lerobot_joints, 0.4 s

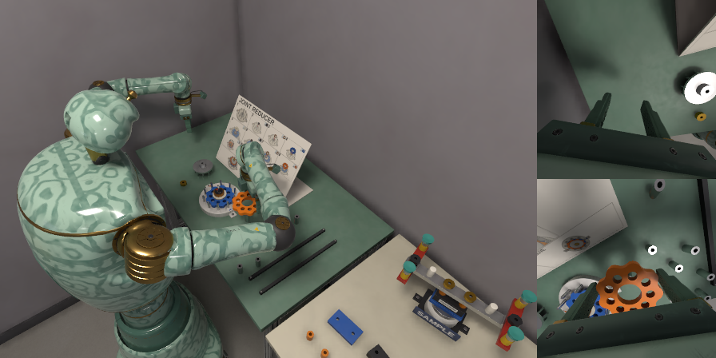R joints 81 20 -80 97 -145 119 46, 457 -52 104, 0 -1 -100, -20 -98 0, 99. L joints 87 71 -85 90 120 -104 27, 471 465 116, 0 0 -100, -42 -91 0, 52. Torso joints 336. Base. Camera 34 -723 1002, 42 57 -71, 80 -59 0
{"right_j1.pos": 80.9, "right_j2.pos": 20.0, "right_j3.pos": -79.6, "right_j4.pos": 97.4, "right_j5.pos": -145.2, "right_j6.pos": 119.4, "right_j7.pos": 46.1, "right_grip.pos": 90, "left_j1.pos": 87.3, "left_j2.pos": 71.3, "left_j3.pos": -84.8, "left_j4.pos": 89.9, "left_j5.pos": 119.5, "left_j6.pos": -104.3, "left_j7.pos": 26.6, "left_grip.pos": 47, "t1.pos": 335.8, "forward.pos": 0.0, "left.pos": 0.0, "turn_left.pos": 0.0}

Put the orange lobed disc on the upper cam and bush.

{"right_j1.pos": 84.5, "right_j2.pos": 6.9, "right_j3.pos": -81.1, "right_j4.pos": 93.9, "right_j5.pos": -143.8, "right_j6.pos": 121.7, "right_j7.pos": 92.4, "right_grip.pos": 81, "left_j1.pos": 87.2, "left_j2.pos": 71.3, "left_j3.pos": -84.8, "left_j4.pos": 89.8, "left_j5.pos": 119.5, "left_j6.pos": -104.2, "left_j7.pos": 26.5, "left_grip.pos": 47, "t1.pos": 336.3, "forward.pos": -0.1, "left.pos": 0.1, "turn_left.pos": 0.0}
